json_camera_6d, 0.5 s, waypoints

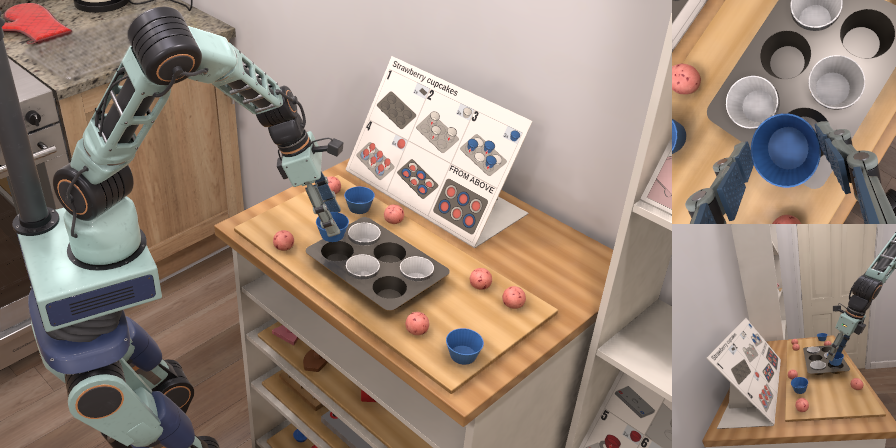R -9 -17 1782, 38 74 56, -2 61 -79, 66. Camera 1180, -1 -80 -60
{"arm": {"position": [-0.009, -0.017, 1.782], "rotation": [0.925, -0.287, -0.248, -0.023, 0.612, -0.791], "gripper": 0.066}}

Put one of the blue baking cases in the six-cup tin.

{"arm": {"position": [0.000, 0.004, 1.771], "rotation": [0.925, -0.271, -0.266, -0.049, 0.609, -0.791], "gripper": 0.062}}
